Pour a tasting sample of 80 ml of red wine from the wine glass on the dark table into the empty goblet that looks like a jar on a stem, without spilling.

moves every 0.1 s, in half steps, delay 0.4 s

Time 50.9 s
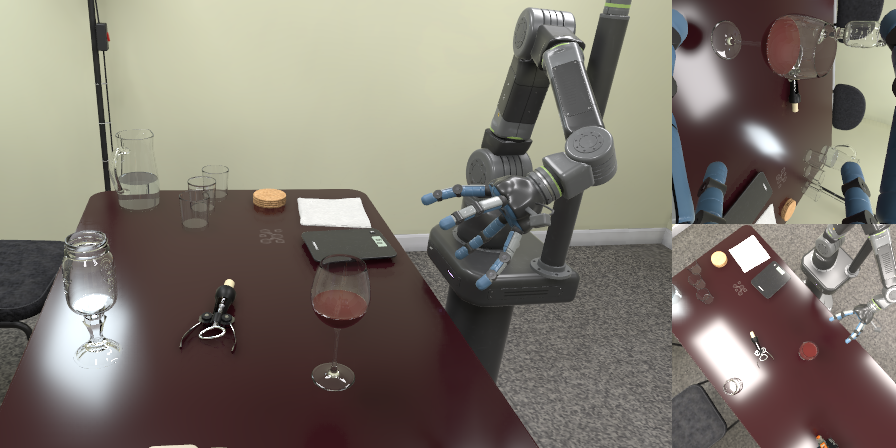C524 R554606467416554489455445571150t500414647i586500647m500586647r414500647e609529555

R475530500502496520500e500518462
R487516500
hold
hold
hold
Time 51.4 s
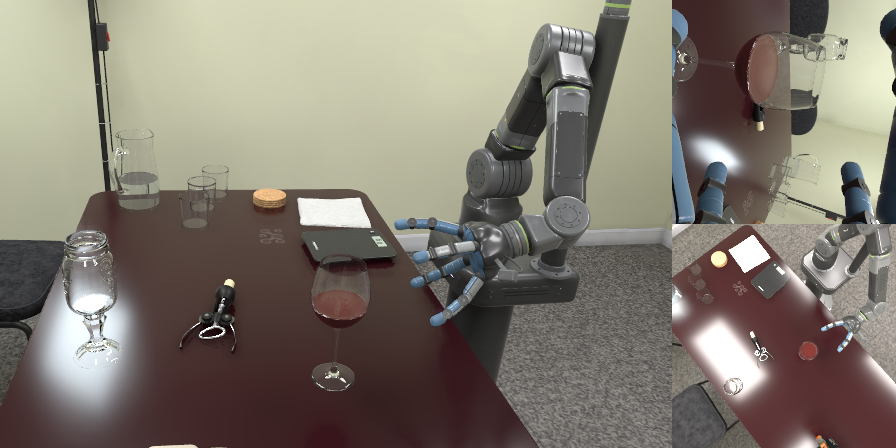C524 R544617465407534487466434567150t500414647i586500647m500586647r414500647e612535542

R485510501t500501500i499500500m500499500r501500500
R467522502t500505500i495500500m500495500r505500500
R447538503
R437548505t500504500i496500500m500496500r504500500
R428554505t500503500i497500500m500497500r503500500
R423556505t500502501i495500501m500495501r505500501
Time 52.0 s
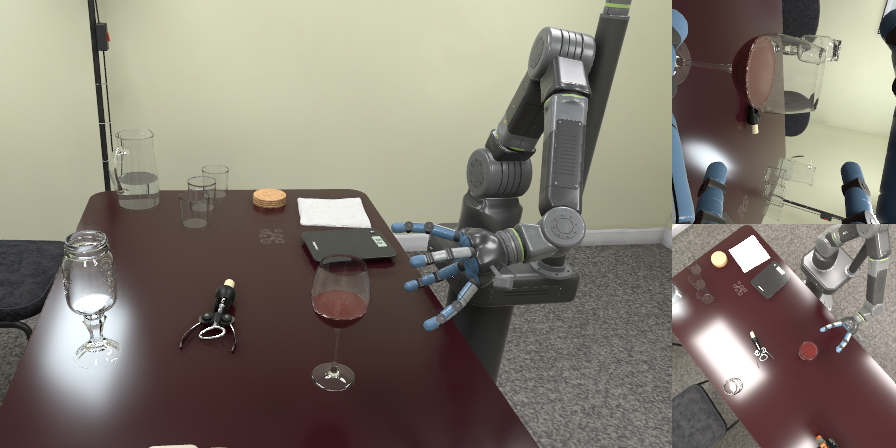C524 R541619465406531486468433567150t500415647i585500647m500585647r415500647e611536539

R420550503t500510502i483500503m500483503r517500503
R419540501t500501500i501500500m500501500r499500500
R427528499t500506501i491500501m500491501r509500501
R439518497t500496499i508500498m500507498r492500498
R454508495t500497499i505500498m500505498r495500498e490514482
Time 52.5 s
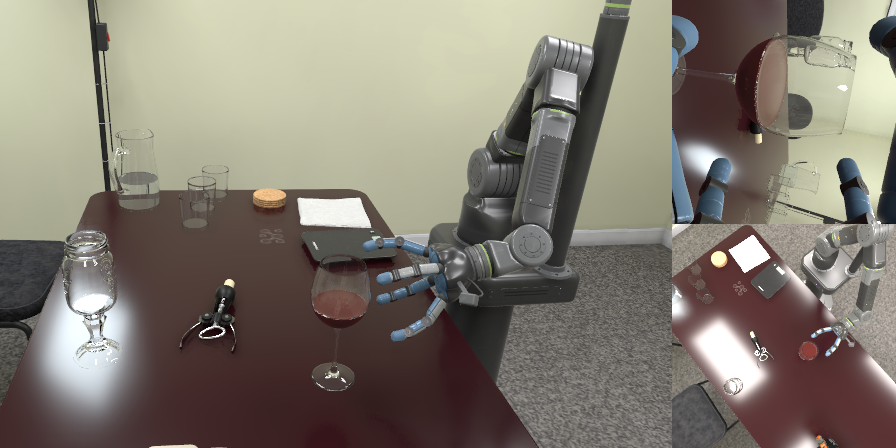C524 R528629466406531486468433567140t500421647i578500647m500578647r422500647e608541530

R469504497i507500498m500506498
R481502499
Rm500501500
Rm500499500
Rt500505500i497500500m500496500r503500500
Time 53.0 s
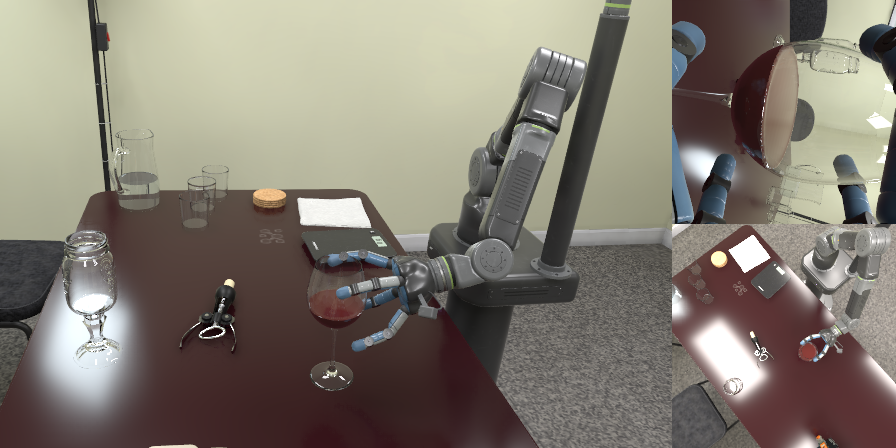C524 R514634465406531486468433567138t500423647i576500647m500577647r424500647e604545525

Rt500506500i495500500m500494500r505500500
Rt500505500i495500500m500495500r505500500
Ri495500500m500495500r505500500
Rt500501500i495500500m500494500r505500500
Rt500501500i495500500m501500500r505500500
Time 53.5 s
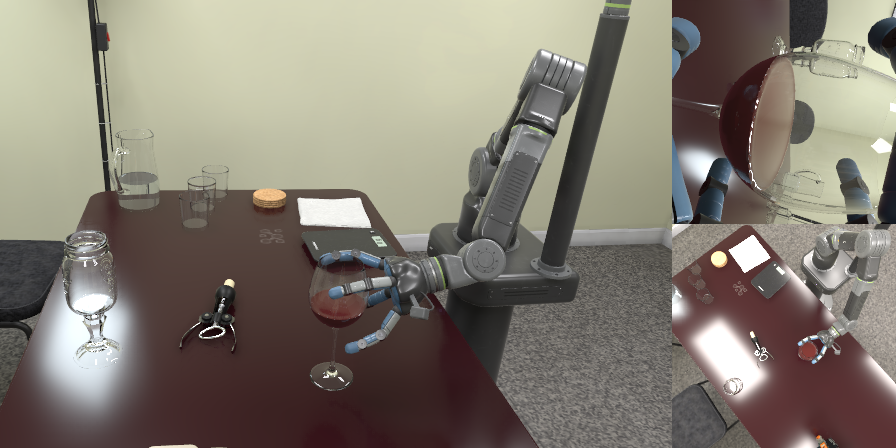C524 R512634465406531486468433567136t500424647i577500647m500577646r423500647e604545525

Rt500502500i495500500r505500500
Rt500503500i495500500r505500500
R502500499501500502500t500503499i495500500r505500500
Rt500503499i495500500r505500500
Rt500503500i499500500m500499500r505500500
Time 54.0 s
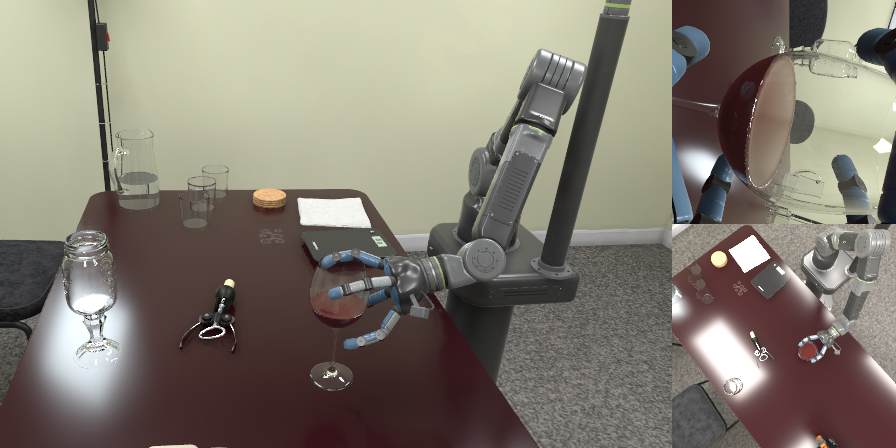C524 R512634465406531486468433567127t500428647i570500647m500572646r430500647e604545525

R500500500t500503500r505500500
Rt500503500r505500500
Rt500503500r505500500
Rt500503500r505500500
Rt500503500r505500500
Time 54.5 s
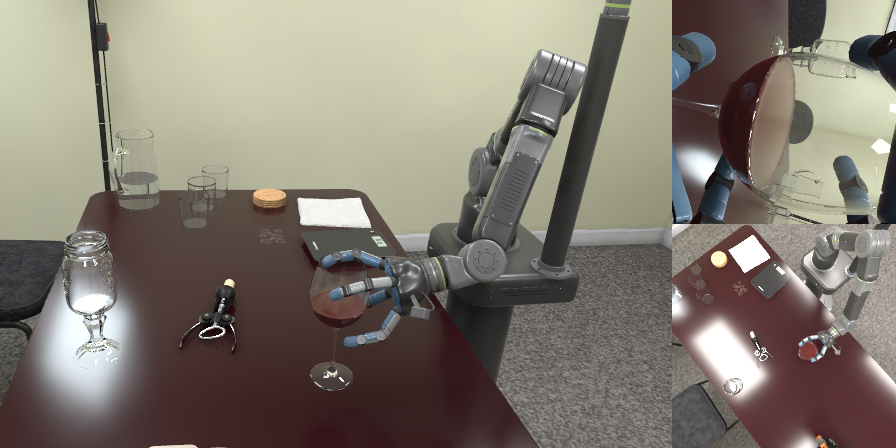C524 R513634465406531486468433567125t500433646i565500646m500574646r438500647e604546525

Rr505500500
Rt500502500r505500500
Rt500502500r505500500
Rt500502500r505500500
Rt500502500r499500500
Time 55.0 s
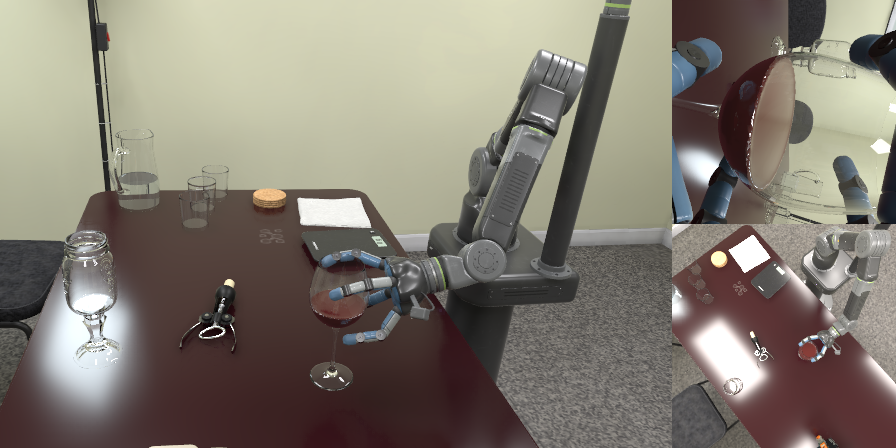C524 R512634465406531486468433567120t500437646i566500646m500574646r445500646e604546525

Rt500502500r499500500
Rt500502500
hold
Rt500501500
Rt500501500
Rt500496500m500498500
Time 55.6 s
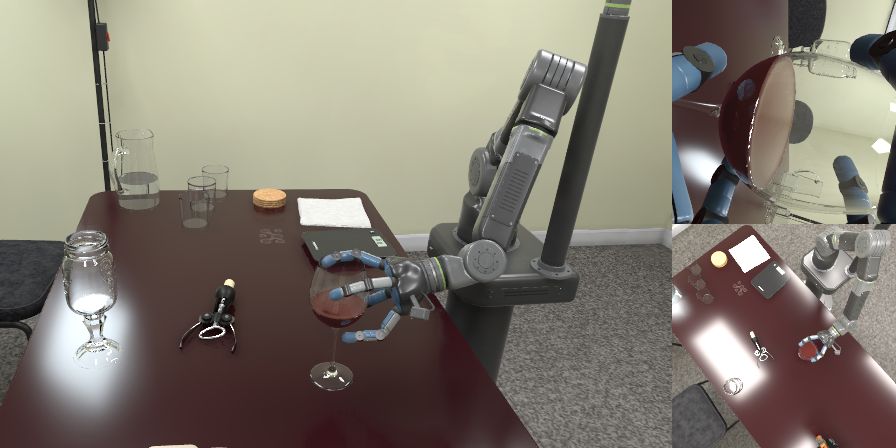C524 R513634465406531486468433567117t500441646i566500646m500573646r447500647e604546525

Rt500503500i489500501m500488502r510500499
Rt500513499i475500499m500474501r523500496
Rt500524497i462500495m500461499r535500491
Rt500522497i460501494m501460497r536501490
Rt500514498i460503494m501462497
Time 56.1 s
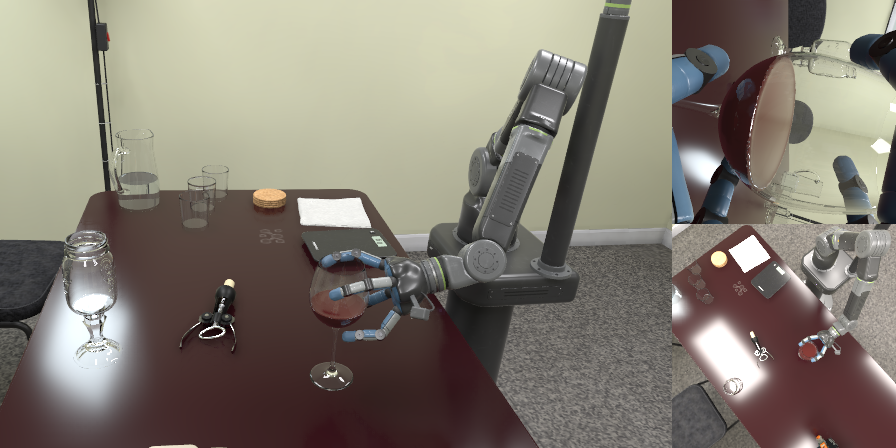C524 R513634465406531486468433567116t500442646i566500646m500573646r447500647e604546525

Ri460504494
hold
Rt500514497
R500494500
R500484500
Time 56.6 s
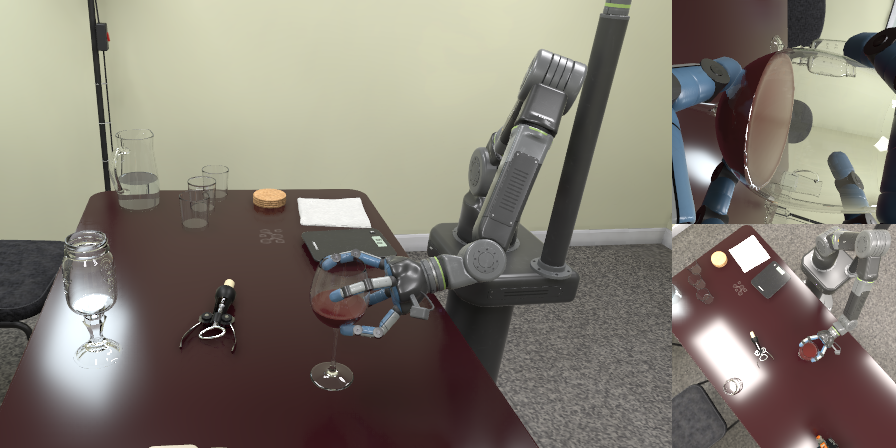C524 R512634465406530486468432567099t500452646i564497646m499567647r450498646e604546525

R500466500
R500452500
R500446500
R500446500
R500462500i461505494m503464497r535504490
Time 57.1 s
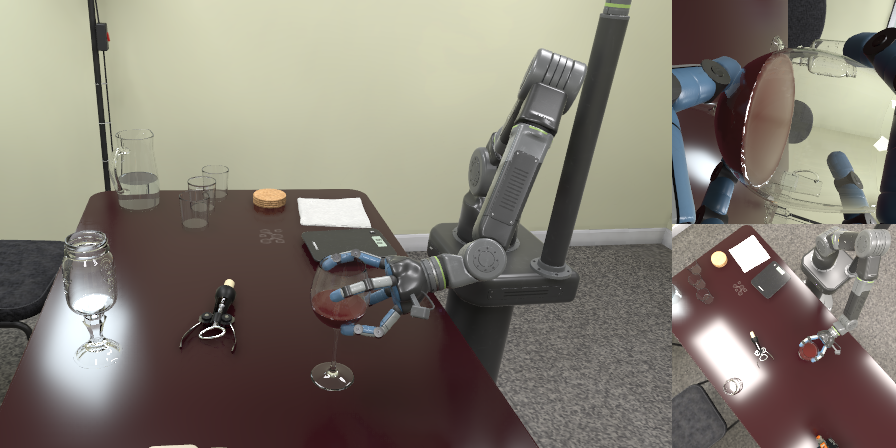C524 R513632465406531486468433567098t500451646i563496647m498566647r450497646e604544526

hold
R500492500
hold
hold
hold
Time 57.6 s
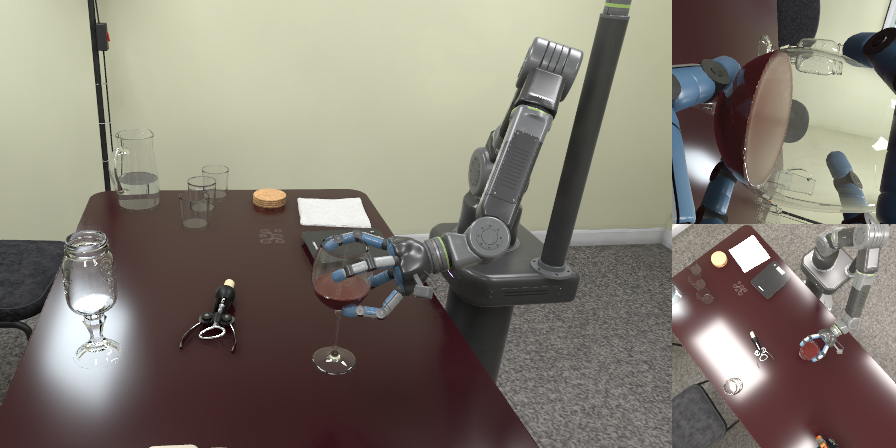C524 R513623465406531486468433567098t500451646i563496647m498566647r450497646e604540532

R482498496500498500500
R464498492
R437498489500496500500
R419498485500494500500
R400496483500492500500
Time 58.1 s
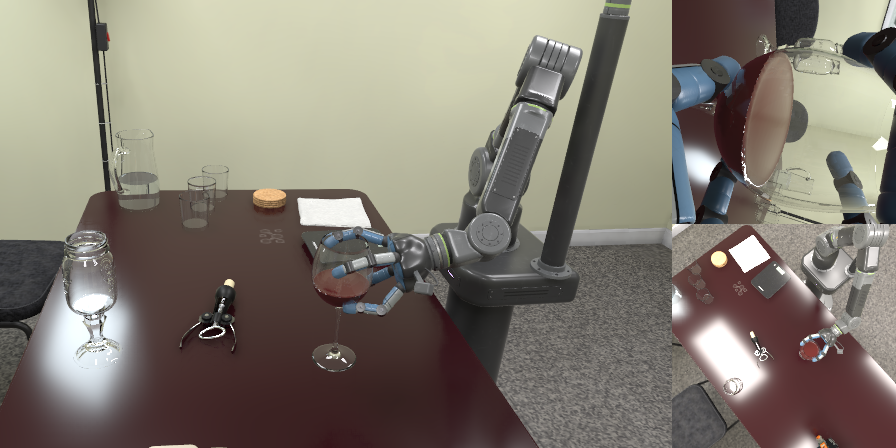C524 R513623465406531486468433567098t500451646i563496647m498566647r450497646e604540532

R390496482500492500500e462524473
R386492482500492500500e458528473
R384492483499492498500i460506494m504464497r535505490e455530472
R383490481496490497500
R385490480494490497500
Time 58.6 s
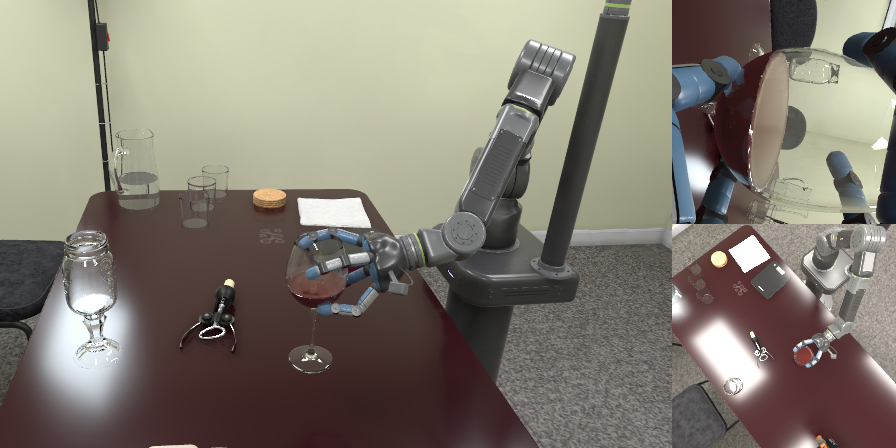C524 R498622462406531483466433565098t500451646i563496646m498566647r450497646e597544528

R386486478488492495500
R385484476485492492500
R384482474479492491500
R385480476475492488500
R385476476470492487500
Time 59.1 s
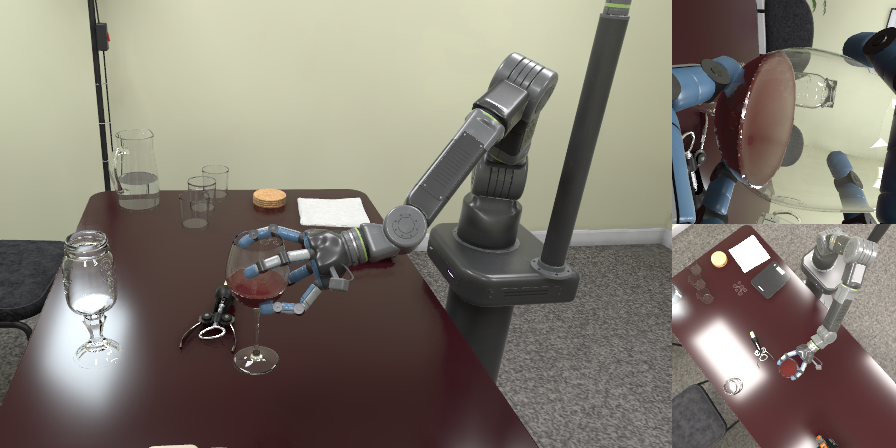C524 R473621458408532477461434565098t500451646i564496647m499566647r450498646e587550522

R387474477466492484500
R393472478463492481500
R400470483460494481500e432556500
R411470487459494479500e449564489
R423468487459494479500e453564489
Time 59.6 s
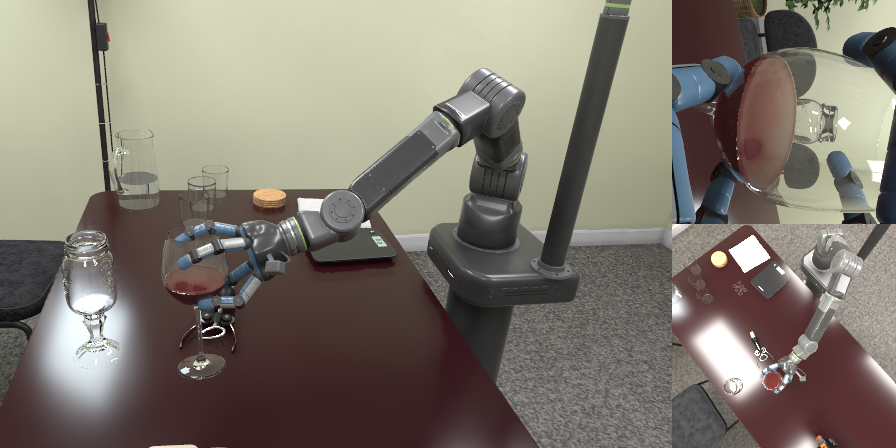C524 R450618453412534467453449572098t500451646i564496647m499566647r450498646e571559521

R433468490459494479500e449554502
R443470495459494479500
R448472501459496479500
R454472507461496478500
R460474510462498480500
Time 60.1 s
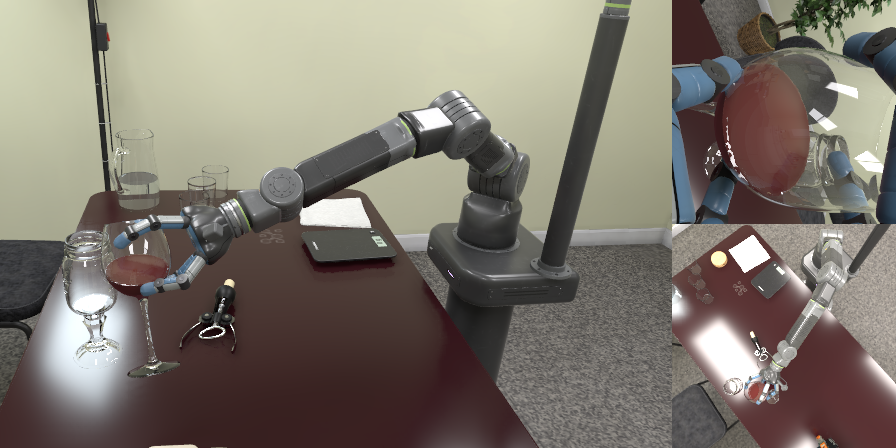C524 R430613450419536454445478580098t500451646i564496647m499566647r450498646e559571521

R466476514464498479500
R474480514467498481500i460507494m505464497r535505490
R479482516471498484500
R485484515475498486500
R489486513478498489500t500522495i454504491m501457493r541502487
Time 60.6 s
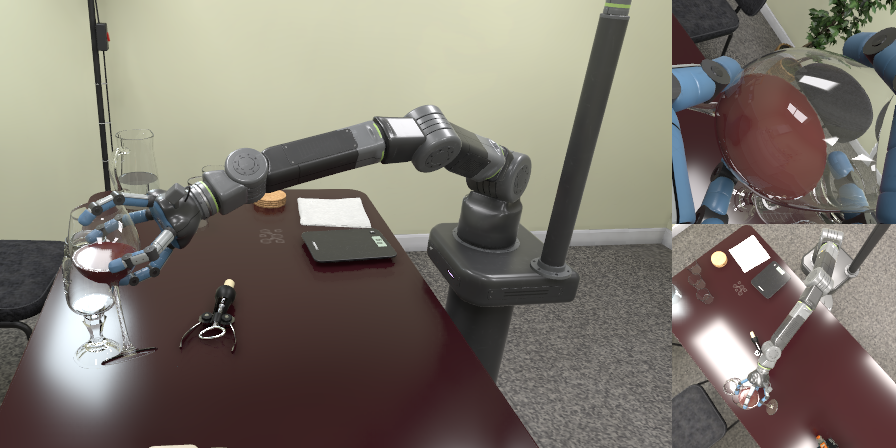C524 R421608450425534443442507581098t500451646i564496647m499566647r450498646e550577525

R490488510484498491500
R491490509486500491500
R495494507490500494500
R497496506493500495500
hold
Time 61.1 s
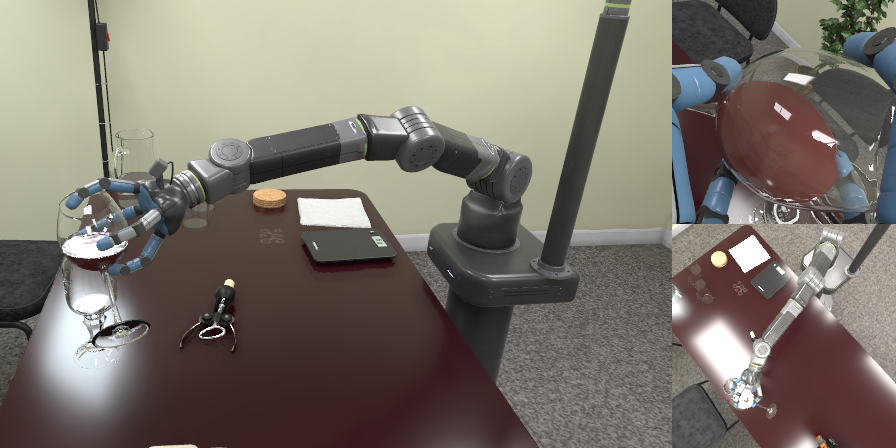C524 R417604453430529435443531576098t500452646i563496646m499566647r450498646e544579532

hold
hold
hold
hold
hold
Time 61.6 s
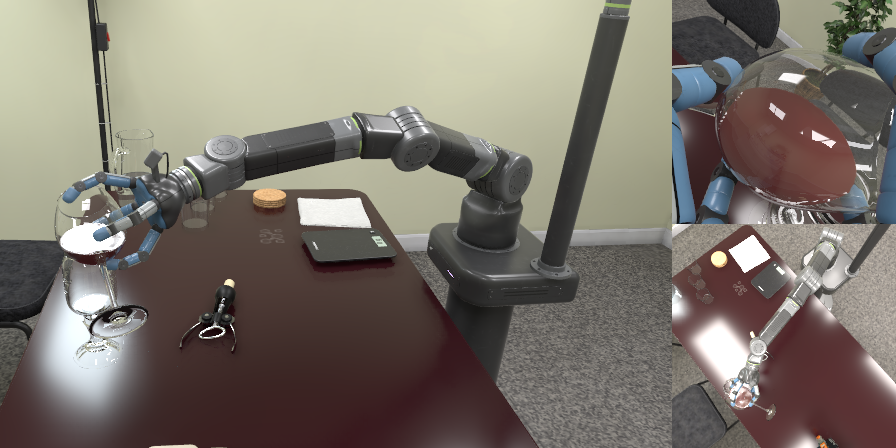C524 R416603454431528434445538574098t500452646i563496647m499566647r450498646e543579533

hold
hold
hold
hold
hold
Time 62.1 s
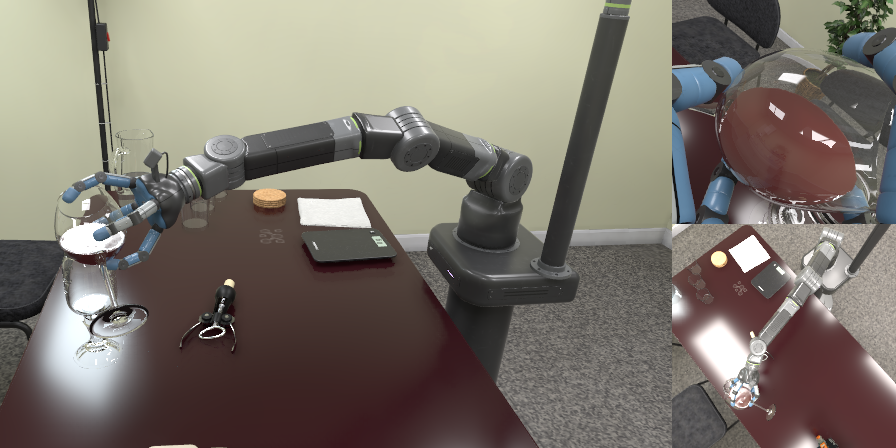C524 R416603454431528434445538574098t500452646i563496647m499566647r450498646e543579533

hold
hold
hold
hold
R499496503495500498500
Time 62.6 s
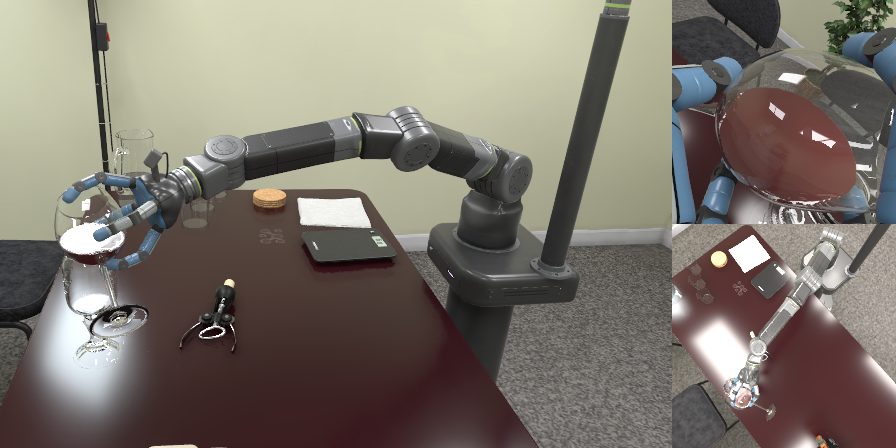C524 R416603454431528434445538574098t500452646i563496647m499566647r450498646e543579533

R497492506488500495500
R498490508484500491500
R498488505483500489500
R498486505483500489500
R497486504483500489500
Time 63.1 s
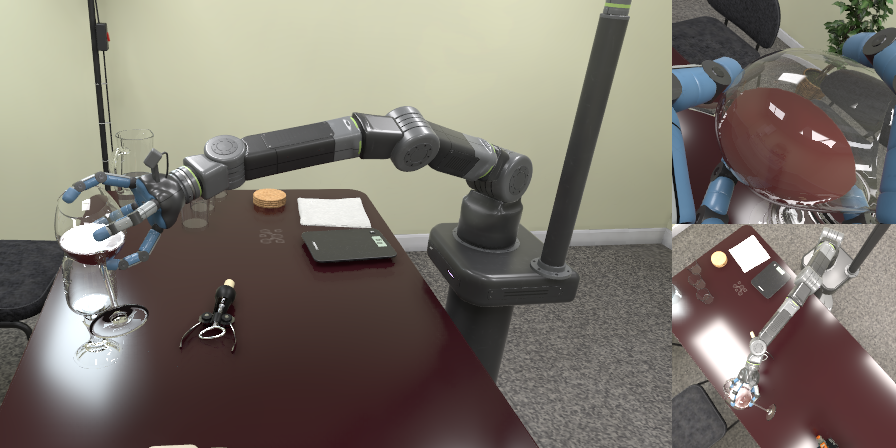C524 R416603454431528433445539573098t500452646i563496647m499566647r450498646e542579534

R497488504484500491500
R499490503485500492500
R499492503487500493500
hold
hold
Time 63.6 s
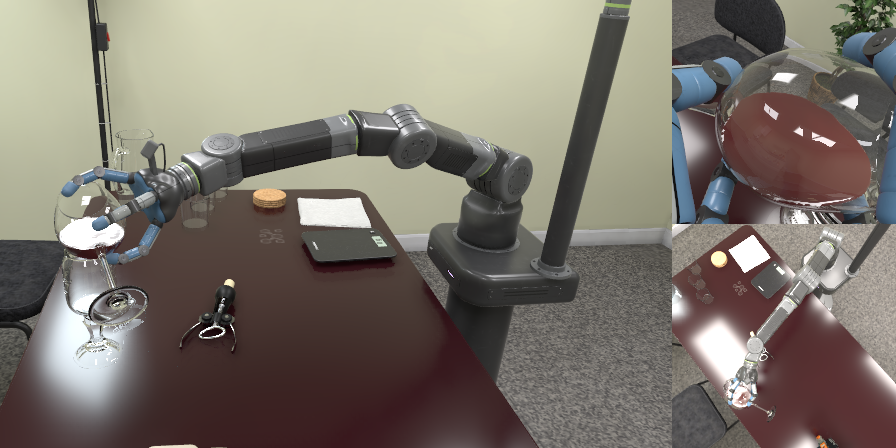C524 R415601455433525430448552568098t500452646i563496647m499566647r450498646e541579536

R500498500496500497500
hold
R499496503496500497500
R501496502496500497500
hold
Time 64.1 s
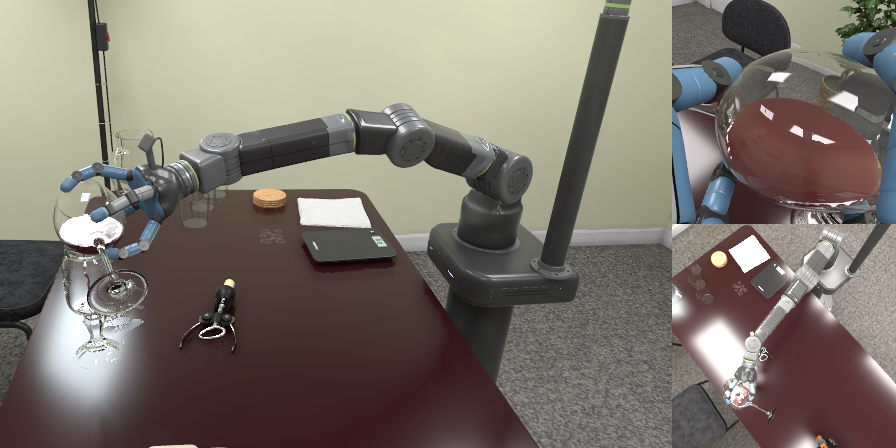C524 R415600456434522428450558564098t500452646i563496647m499566647r450498646e540579537

R500496500496500497500
R498496501496500497500
R498496501495500498500
hold
R499498503496500497500
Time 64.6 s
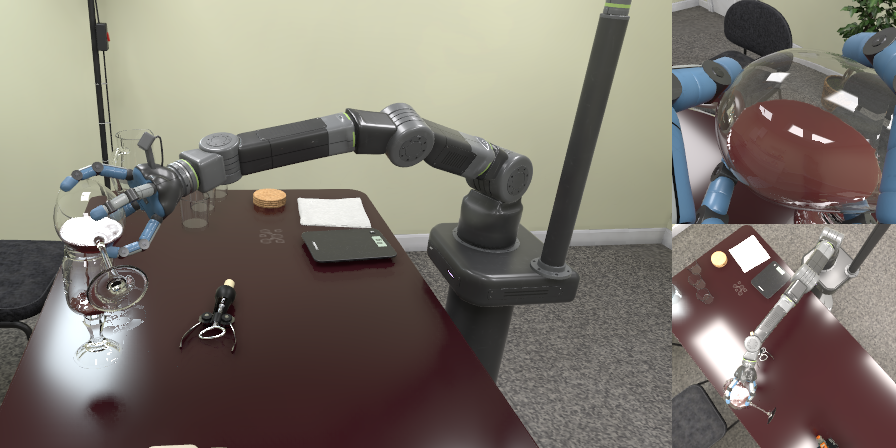C524 R415599456434522428451561563098t500452646i563496647m499566647r450498646e540579537

R499496503496500497500
R499496503496500497500
R500496500496500497500
R500496500496500497500
R500496500496500497500
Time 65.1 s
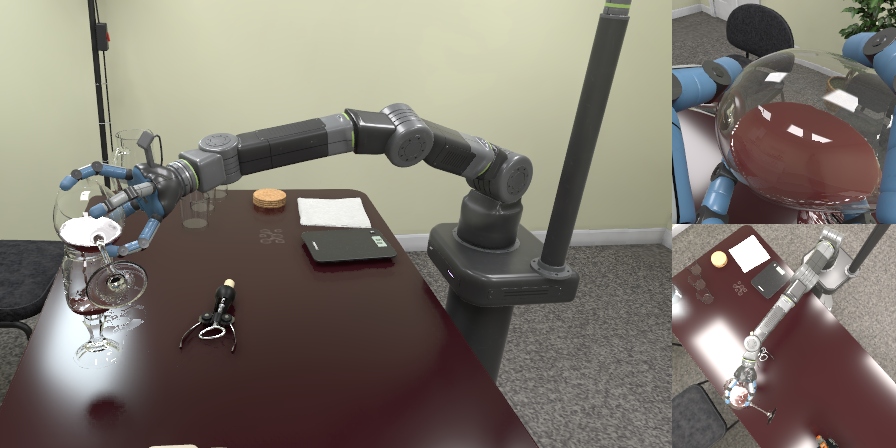C524 R415599456435521427452563561098t500452646i563496647m499566647r450498646e540579537

R499498503495500498500
R499498503495500498500
hold
R500496500496500497500
R500496500496500497500
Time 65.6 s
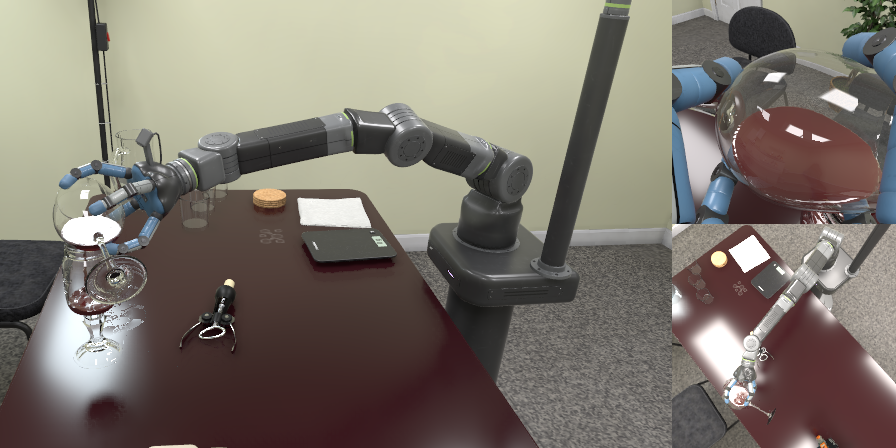C524 R415598456435520427453565560098t500452646i563496647m499566647r450498646e540579538

R500496500495500496500
R501496502
R501496502497500499500
R502502499505500504500
R503508496515500510500
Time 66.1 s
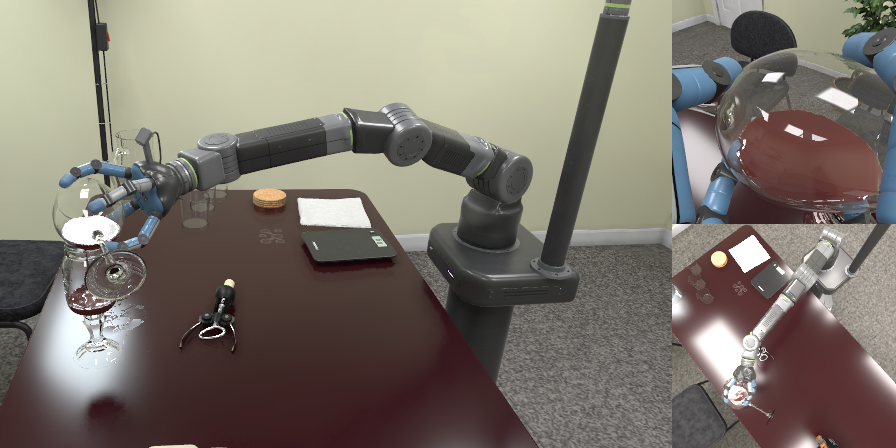C524 R414598456435519426455568558098t500452646i563496647m499566647r450498646e539579538

R504516491527500517500
R504522491536500521500
R505524493542500523500e515504474
R505524493543500525500e519504472
R510522485543500525500
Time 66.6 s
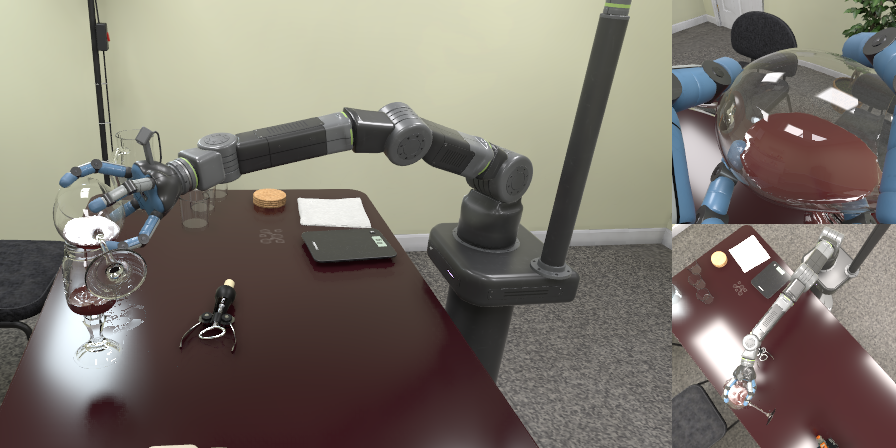C524 R415598456435520427453565560098t500452646i563496647m499566647r450498646e540578538

R516522480544502526500
R523522476543502525500
R531522477541502526500
R535522481541502526500
R542524484543504525500
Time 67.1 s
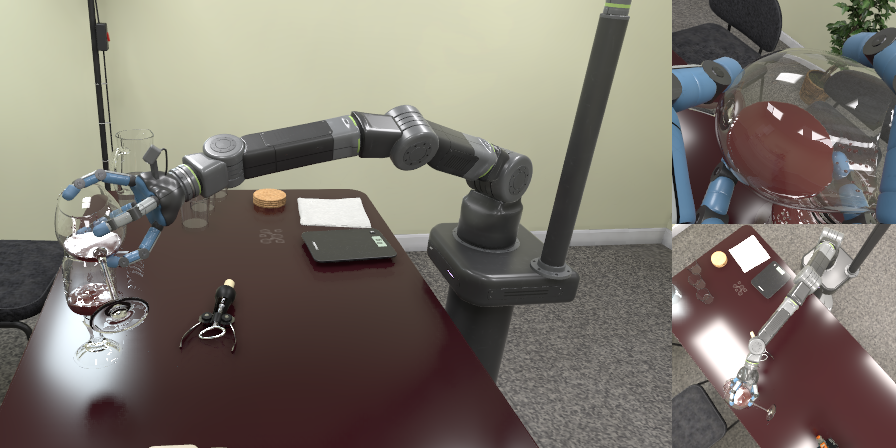C524 R416603454430529434444536575098t500452646i563496647m499566647r450498646e544579532

R548526488543504525500
R555524493543504525500
R564526500543504525500
R573530504544506522500e554442496
R585530511544506522500e546432514
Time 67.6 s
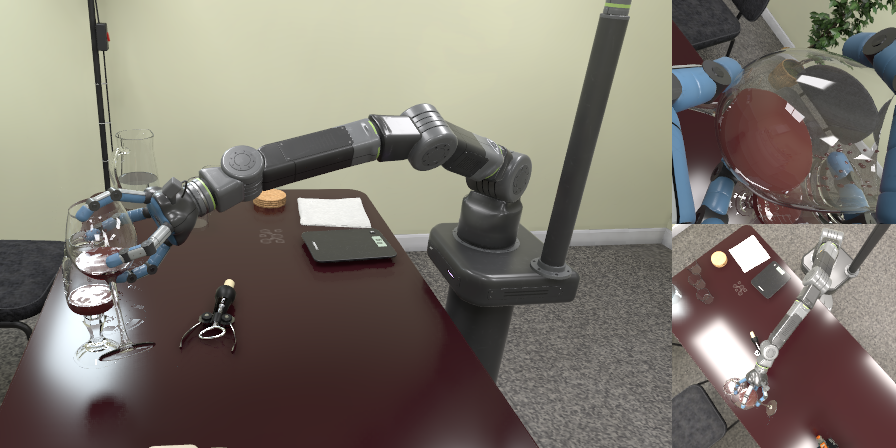C524 R422608450424534444442504581098t500452646i563496647m499566647r450498646e551576526

R600530512544506522500e552430517
R615526515541506521500
R624526519540506519500
R625524526536508517500
R626522527531508515500
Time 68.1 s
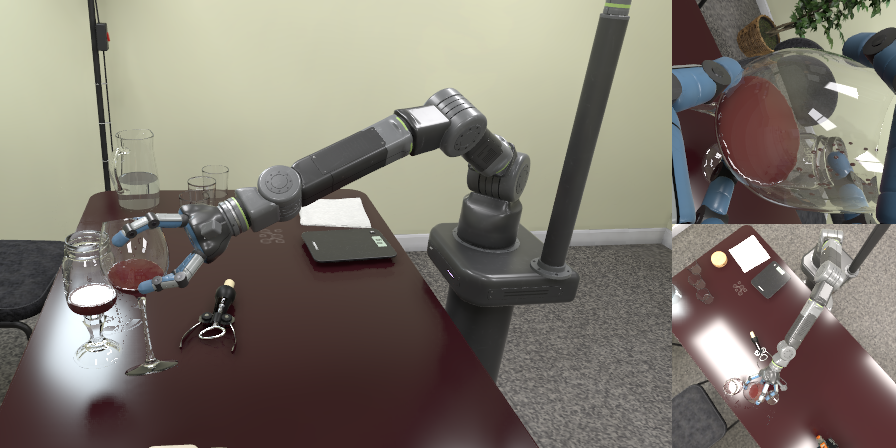C524 R436615451416535459448466578098t500452646i563496647m498566647r450498646e563562524

R625518530526508511500
R623516529521508509500
R605512525515508506500
R583510519
R550504512503506501500
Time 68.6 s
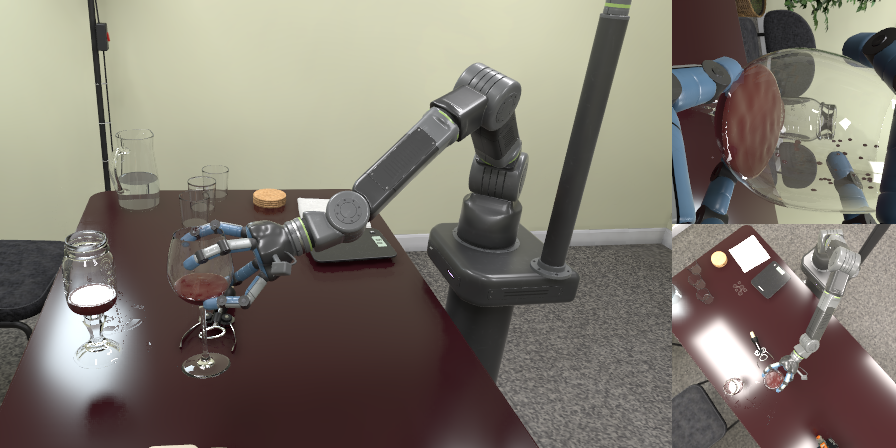C524 R459619455410533471456441568098t500452646i563496647m498566647r450498646e576553524

hold
hold
hold
hold
R517500502
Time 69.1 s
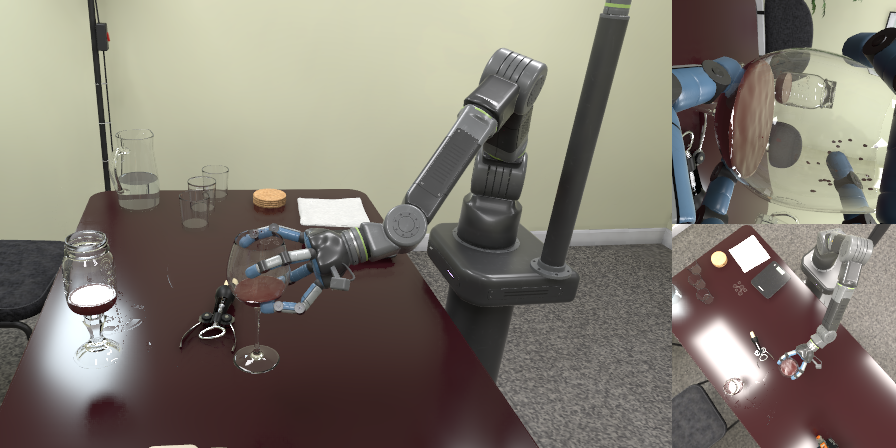C524 R480621460408531478462433564098t500452646i563496647m498566647r450498646e587546527

R537502505500502500500
R561502508500504500500
R575502512500506500500e536482512
R585504515500506500500
R588502516501506502500
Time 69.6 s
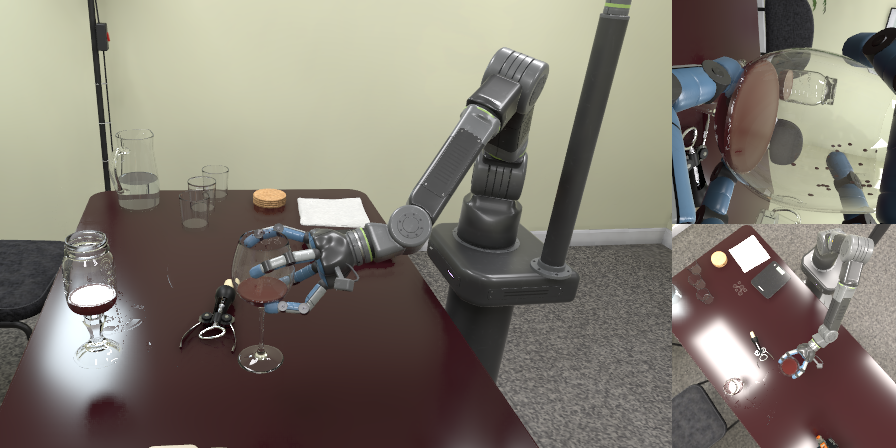C524 R481622460407531479463433564098t500452646i563496647m498566647r450498646e588546527

R588502516500506500500
R587504514500508500500
R581516515500508500500
R572530511
R548546508
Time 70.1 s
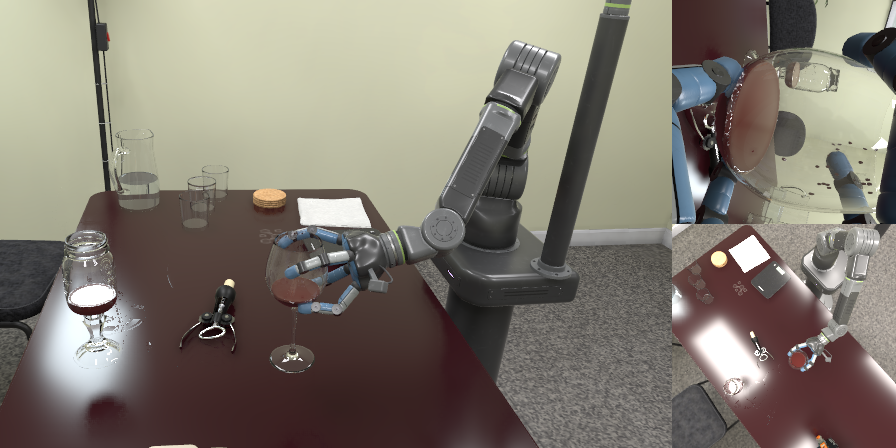C524 R498622463407531482465433565098t500452646i563496647m498566647r450498646e596542531

R525554505
R508546502500502500500
R501534502
R500520500
R500512500
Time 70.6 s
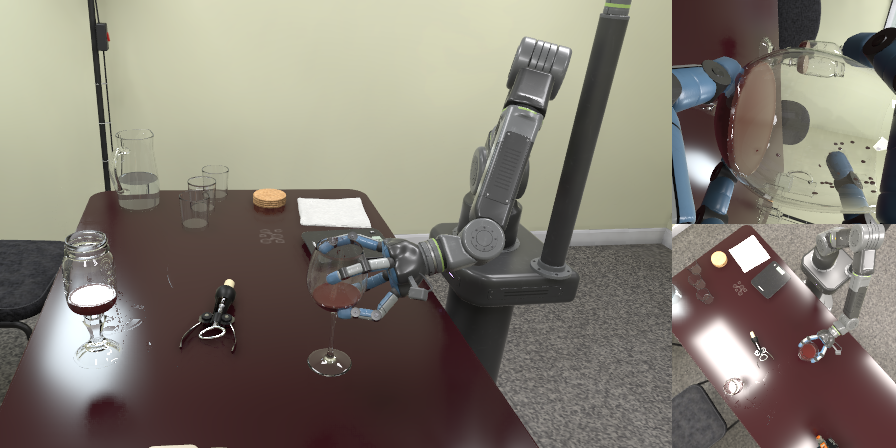C524 R512626465406531485467433566098t500452646i563496647m498566647r450498646e599541531

R500506500
hold
hold
Rt500517496i464503495m501466497r532502492
Rt500506499i487501500m500488501r511500499
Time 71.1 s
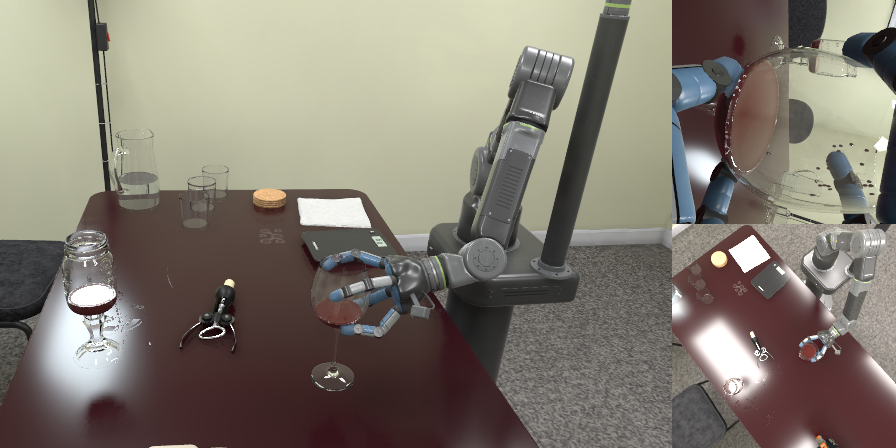C524 R513633465406531486468433567098t500452646i563496647m498566647r450498646e599544527

Rt500499500i501500500m500501500r499500500
Rt500498500i501500500r499500500
Rt500498500i501500500m500501500r499500500
Rt500498500i502500500m500501500r498500500
Rt500493500i505500500m501504500r493500500
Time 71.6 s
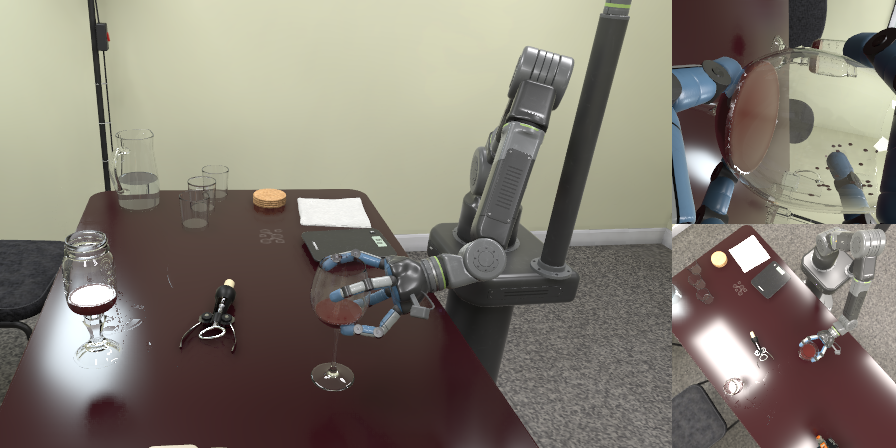C524 R513634465406531486468433567099t500452646i564497646m498567647r450498646e599544527

Rt500484500i512502500m501511500r483501500
Rt500479500i515503500m502517499r480501500
Rt500479500i515503500m501513500r480502500
Rt500481501r482501500
Rt500485500r485501499
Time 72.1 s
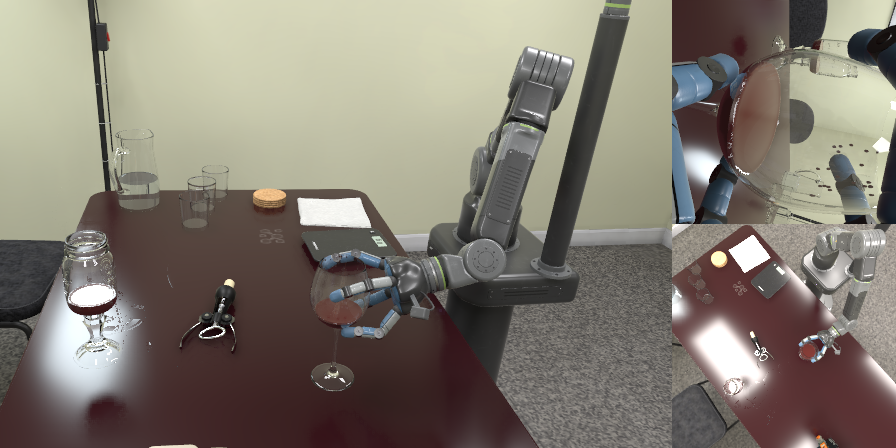C524 R513634465406531486468433567106t500448646i567497646m498571647r447498646e599544526

Rt500494500
Rt500495499r496500500
Rt500499500
hold
R502500499
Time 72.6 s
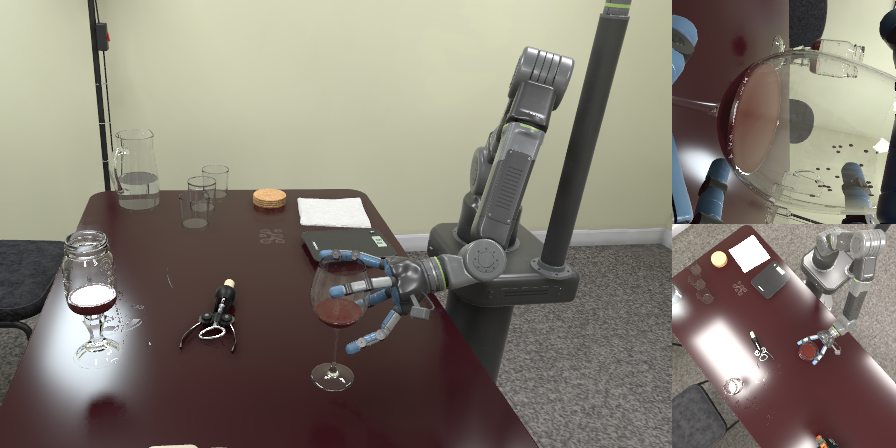C524 R513634465406531486468433567150t500416647i586500646m500587647r416500646e599544526

R514500501
R533498503
R558496507
R579492507e533484519
R590488506
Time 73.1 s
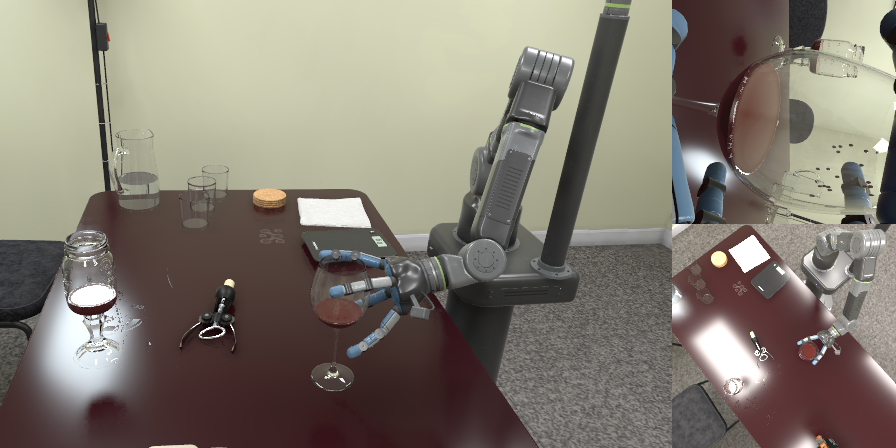C524 R513634465406531486468433567150t500414647i586500646m500586647r414500647e599544527

R593484504
R594482502
R592482498
R584486496
R572490495
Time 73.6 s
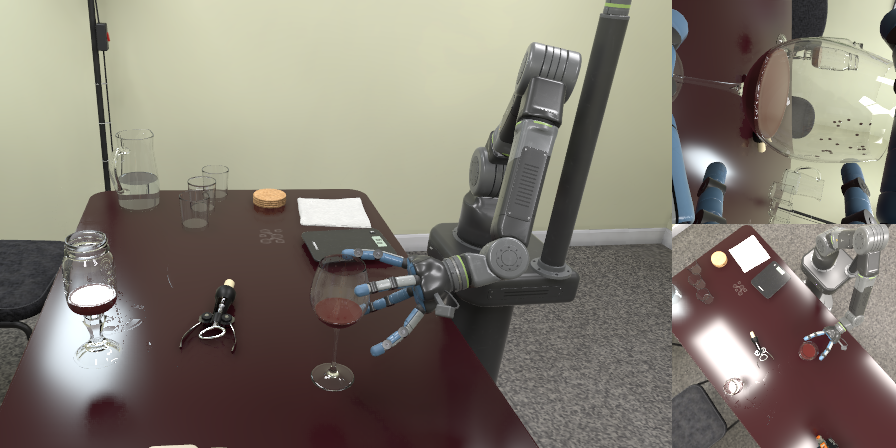C524 R526632466406531486468433567150t500414647i586500646m500586647r414500647e605541530

R556492495
R540496494
R523498497
hold
hold
